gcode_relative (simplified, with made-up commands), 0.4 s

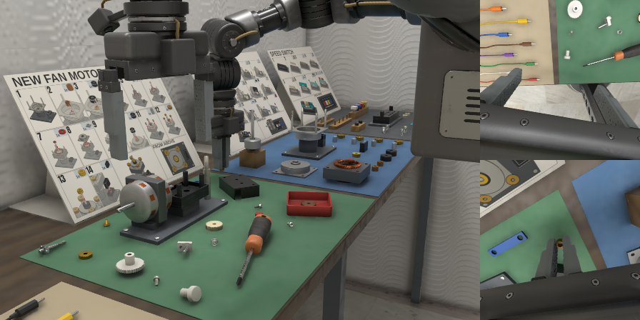R 602 -212 38, 1 0 -100, -29 -96 0, 10. L 390 291 221, -1 -1 -100, -30 -95 1, 110. Base. Camera 57 739 345, 45 -85 -26, -89 -46 -1

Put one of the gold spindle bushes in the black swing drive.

T1 G91 G1 X-14.3 Y78.5 Z42.4 A-0.1 B0.3 C4.9 S0.3
